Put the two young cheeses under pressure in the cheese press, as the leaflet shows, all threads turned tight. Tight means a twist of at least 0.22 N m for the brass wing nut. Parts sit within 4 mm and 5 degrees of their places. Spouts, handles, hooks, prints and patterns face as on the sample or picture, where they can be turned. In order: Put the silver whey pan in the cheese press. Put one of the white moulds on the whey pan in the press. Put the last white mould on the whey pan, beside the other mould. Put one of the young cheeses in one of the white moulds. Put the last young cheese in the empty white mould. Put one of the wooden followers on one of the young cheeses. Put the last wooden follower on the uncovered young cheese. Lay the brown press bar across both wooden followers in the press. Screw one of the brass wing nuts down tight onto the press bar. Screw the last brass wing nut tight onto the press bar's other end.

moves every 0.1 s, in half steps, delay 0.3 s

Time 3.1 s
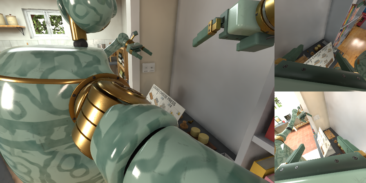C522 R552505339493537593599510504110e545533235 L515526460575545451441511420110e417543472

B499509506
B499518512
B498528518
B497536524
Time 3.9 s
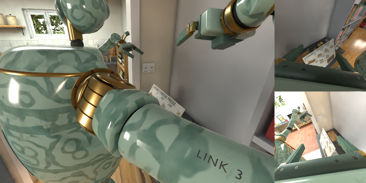C522 R544505357486537592599510511110e544533250 L499526475578545456447511416110e403543480

B496543529
B497539527
B498533523
B498524516
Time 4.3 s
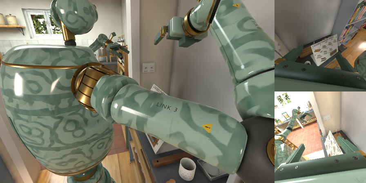C522 R529505382478537590597510520110e540533276 L473526496582545464455511411110e377543491

B499515510
B500507505
B503504504
B507506507
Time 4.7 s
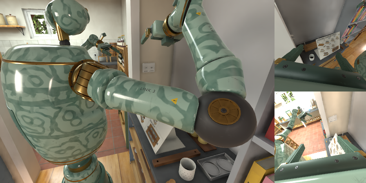C522 R519505398472537588596510526110e536533294 L455526508584544469460511409110e358543498

B513511512
B518517517
B521521521
B524524525
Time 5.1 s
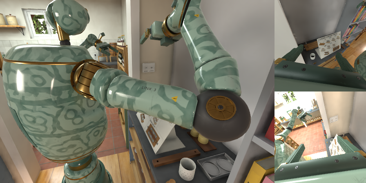C522 R519505402470537588595510528110e536533299 L453526511584545471462511408110e355543500

B527526527
B528527528
B528527529
B527526528
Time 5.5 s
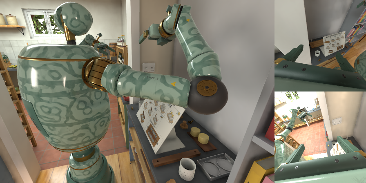C522 R516505424464537586593510535110e541533320 L444526527586545477469511406110e347543508

B525525526
B523522523
B519519519
B515515516
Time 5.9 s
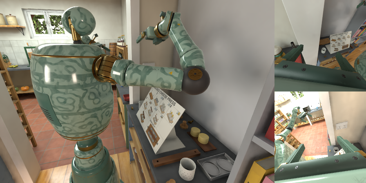C522 R512505449457537582590510543110e546533348 L431526546588545484477511403110e337543518

B511510511
B506505505
hold
hold
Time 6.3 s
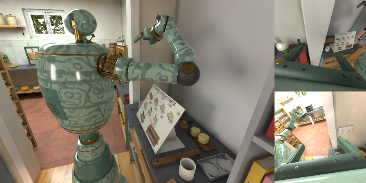C522 R508505466452537580587510548110e548533368 L421526558589545489483511402110e328543525

hold
hold
hold
R500500500
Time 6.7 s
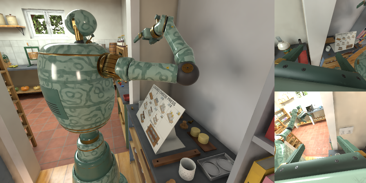C522 R508505466452537580587510548110e548533371 L421526558589545490483511402110e327543526

hold
hold
hold
E497500
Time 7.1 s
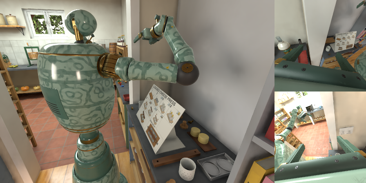C522 R508505467452537579587510548110e548533371 L421526559589545490483511402110e327543526

E481498
E453495
E420491
E391488
E371486
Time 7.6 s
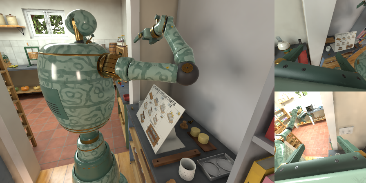C522 R508505467452537579587510548110e548533371 L421526559589545490483511402110e327543526

E363485
E369486
E388488
E419491
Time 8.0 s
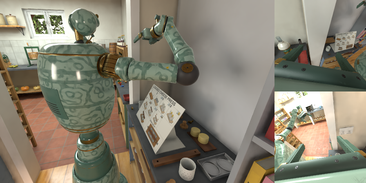C522 R508505467452537579587510548110e548533371 L421526559589545490483511402110e327543526

hold
hold
hold
hold
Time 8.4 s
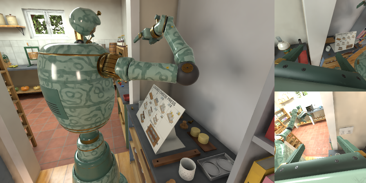C522 R508505467452537579587510548110e548533371 L421526559589545490483511402110e327543526

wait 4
R498496500502500502500
R494492501503498507500
R489484504506496512500
R485476505508496518500e500504500
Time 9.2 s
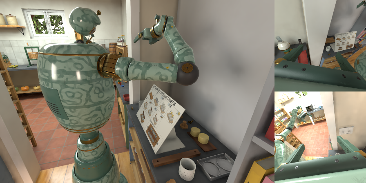C522 R508505467452537579587510548110e548533371 L421526559589545490483511402110e327543526

R482468506511496525500e498502491
R483458504513494532500e498504498
R485450505516494538500e500510502
R492442506516496547500e498510498
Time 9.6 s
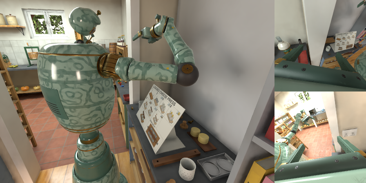C522 R506502468447530580585516551110e548534372 L421526559589545490483511402110e327543526

R503434507517498553500e498512498
R515428506517500561500e498514500
R533428508515502567500e498516498
R555430511512506573500e498514498
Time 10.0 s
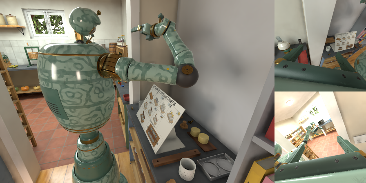C522 R503491469439504579575533557110e548535371 L421526559589545490483511402110e327543526

R577438513510510580500e497514495
R597454514508514584500
R615476516501518586500
R629504517496522587500
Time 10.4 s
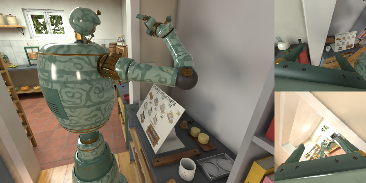C522 R510475470448466578552560561110e548538371 L421526559589545490483511402110e327543526

R639534519492526588500e495518493
R642564516488528590500e496524499
R635594512480530586500e495520495
R622620505475532583500e494514490
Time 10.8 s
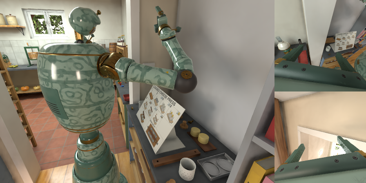C522 R534470474488444582512581557110e547541369 L421526559589545490483511402110e327543526

R602640495472532578500e492512488
R580652483467532572500e494512490
R561656475462530567500e495510495
R541654466461528561500e494508490
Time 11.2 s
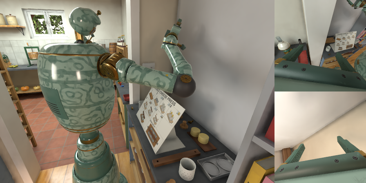C522 R564489477538464585468582548110e545545368 L421526559589545490483511402110e327543526

R522646456461524555500e494504492
R505632450461522546500e494506488
R496616448462518541500e495500493
R489600450463514535500e496498489
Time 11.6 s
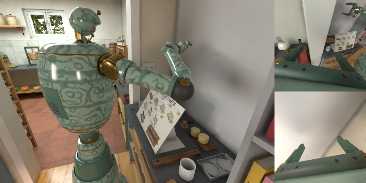C522 R579523473563513577438568539110e544548366 L421526559589545490483511402110e327543526

R486584452467512527500e497496493
R486566456472510522500e497496493
R486552462477508519500e498496498
R488538471480504514500e500496500
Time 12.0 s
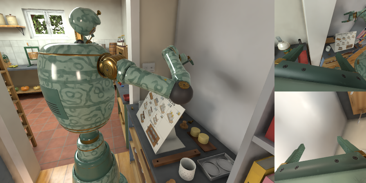C522 R578549462561552559423556530110e542550364 L421526559589545490483511402110e327543526

R490526479486502509500
R494512488
hold
hold
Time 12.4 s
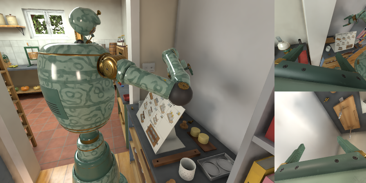C522 R576561454555570545417550525110e542551363 L421526559589545490483511402110e327543526

R502500498
R511500486497506503500
R521500470497510505500
R538504449494516509500
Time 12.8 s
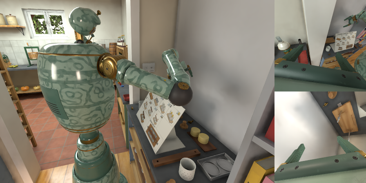C522 R575563453554572543416549524110e541551363 L421526559589545490483511402110e327543526

R551508430493524513500
R556514418493528515500
R553524414492530517500
R549534411492532519500
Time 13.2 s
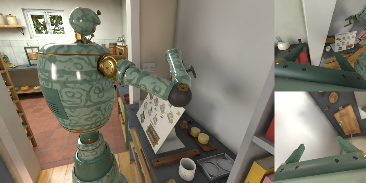C522 R580563446554576537416546529110e540552361 L421526559589545490483511402110e327543526

R543542411492532519500e487520493
R534550413492532519500
R527558416494532519500
R519566418496532519500
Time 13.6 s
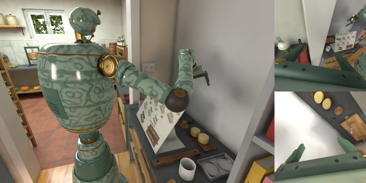C522 R592569428550584521419537545110e537556358 L421526559589545490483511402110e327543526

R512572421496532518500
R507578426496532518500
R502582429498530518500
R499582432500528516500e476536499
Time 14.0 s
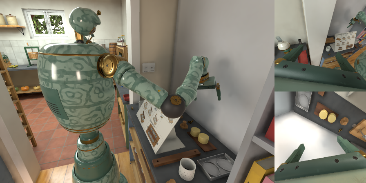C522 R598582409539592507426526562110e533561356 L421526559589545490483511402110e327543526

R497584434500528516500e477536503
R497584434502528517500
R497582434502528517500
R496580436502528517500
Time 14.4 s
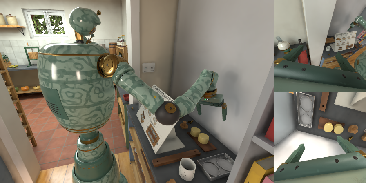C522 R599600393526597499440517578110e528568355 L421526559589545490483511402110e327543526

R496582436502528517500
R497574440505526515500
R497566448506524512500
R499550461502518509500
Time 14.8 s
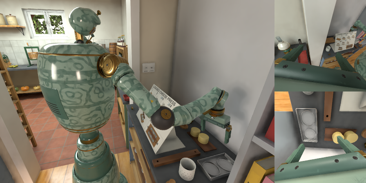C522 R598619378512599497456508589110e525573356 L421526559589545490483511402110e327543526

R499530475501512506500
R500512490
R501502496
hold
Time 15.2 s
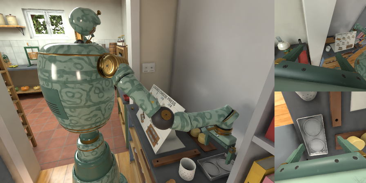C522 R598634367500600499472501596110e526575359 L421526559589545490483511402110e327543526

hold
hold
R506510491500502500500
R512524482500504498500
R513534480
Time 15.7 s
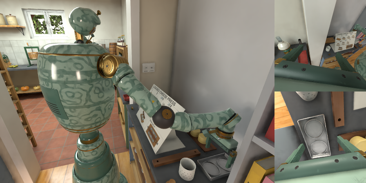C522 R598636365499600499474500597110e526575359 L421526559589545490483511402110e327543526

R510538484500502500495
R506534491
R502526498500500498494
R500516500
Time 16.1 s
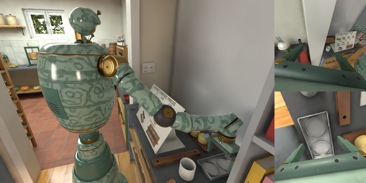C522 R600641363500600500476500597110e528574362 L421526559589545490483511402110e327543526

R498506500500500500494
hold
R500500498500500500494
hold
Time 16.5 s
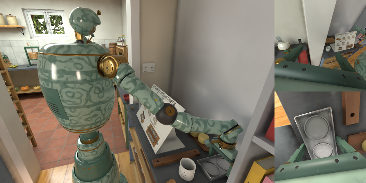C522 R601647362500600500476500597099e530574365 L421526559589545490483511402110e327543526

R500500500
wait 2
R500486500
R500470500
R498454502500498500500
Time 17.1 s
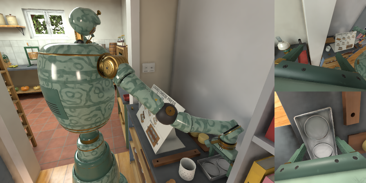C522 R601647362500600500476500597096e531574365 L421526559589545490483511402110e327543526

R492442506498494502500
R484428523498484502500
R475420537497476503500
R468422552495470503500
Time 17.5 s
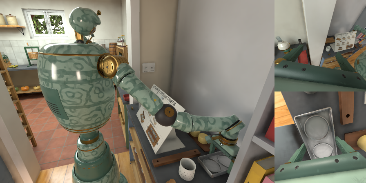C522 R600640362500600500475500597096e529574362 L421526559589545490483511402110e327543526

R463428565495466503500
R463436574498464502500
R467442581500464502500e508484494
R470446586500466500500
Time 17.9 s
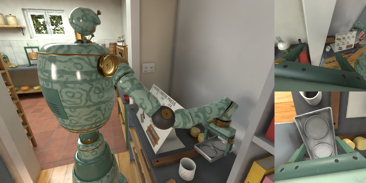C522 R594623371500600496457504590096e525572355 L421526559589545490483511402110e327543526

R473450590502468498500
R479452592504470499500
R483454594504472499500
R484456597507474497500e537468527
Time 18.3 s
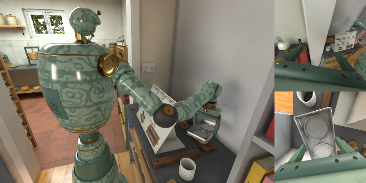C522 R587610389502600494435505576096e526569353 L421526559589545490483511402110e327543526

R486458597509474498500e538470533
R489460600509476498500e541464538
R491462601509478498500e541462544
R491462601511480498500e535478553
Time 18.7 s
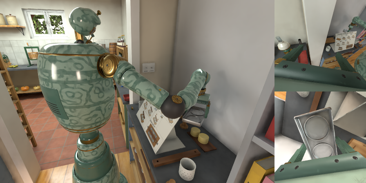C522 R583601410504600498420504560096e534561357 L421526559589545490483511402110e327543526

R493464601511480498500e530500566
R493466603510482500500e525518580
R492466605510484500500
R492468607509484498500
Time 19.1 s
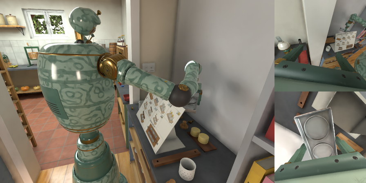C522 R581593432505600505411503546096e542554366 L421526559589545490483511402110e327543526

R491470605507486497500
R491474605506488499500
R489478604504490499500e499506602
R487486604502494498500e492504607
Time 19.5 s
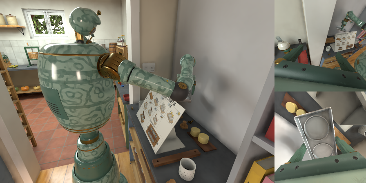C522 R579587455504599511406500535096e547558386 L421526559589545490483511402110e327543526

R487494604500496498500
R487510600496494499500
R489530592494494499500
R494556572492488498500
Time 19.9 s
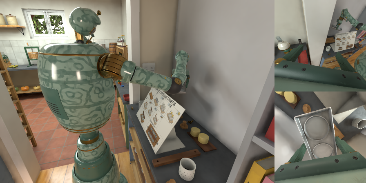C522 R577583478504599513404500529096e547559408 L421526559589545490483511402110e327543526

R499580551492482500500
R505594530492476500500
R509600512494472501500
R510604502494470501500
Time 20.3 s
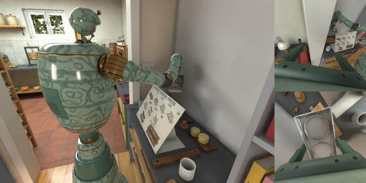C522 R575593497502600507402501521096e541558430 L421526559589545490483511402110e327543526

R507602495494468501500
R500594492496470501500
R494582490496474499500
R492562490498480500500
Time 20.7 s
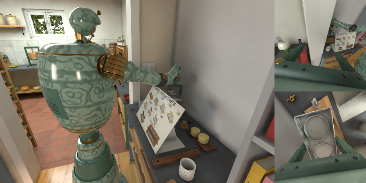C522 R576615500500600502400500499096e535560439 L421526559589545490483511402110e327543526

R491538494498486500500
R493518496
R497504497500498500500
hold
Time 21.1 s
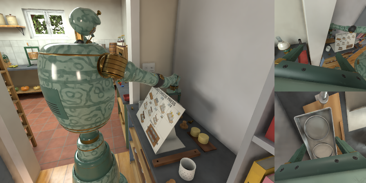C522 R575631499500600499402500481096e531562443 L421526559589545490483511402110e327543526

hold
hold
R500498500
hold
